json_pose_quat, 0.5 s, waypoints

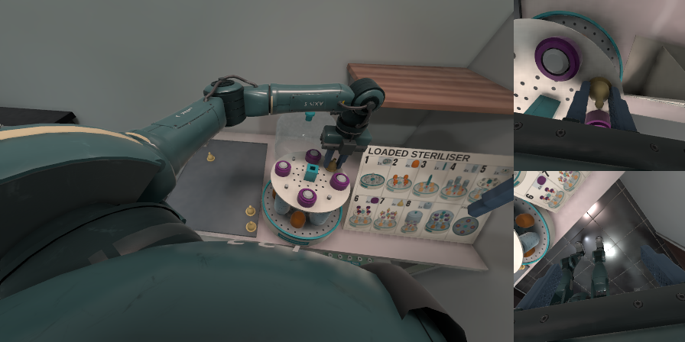R 404 -213 357, 0 0 -100, 0 -100 0, 110. L 524 76 215, 0 -1 -100, 49 -87 0, 27. Base. Head 36 49. Camera 92 46 596, 53 39 -75, 59 -80 0
{"right": {"position": [0.404, -0.213, 0.357], "rotation": [0.000, -1.000, 0.000, 0.000], "gripper": 0.110}, "left": {"position": [0.524, 0.076, 0.215], "rotation": [0.003, 0.968, 0.253, -0.001], "gripper": 0.027}, "base": [0.000, 0.000, 0.000], "head": [0.636, 0.850]}

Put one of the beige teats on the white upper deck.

{"left": {"position": [0.524, 0.076, 0.214], "rotation": [0.000, 0.968, 0.253, -0.001], "gripper": 0.046}}
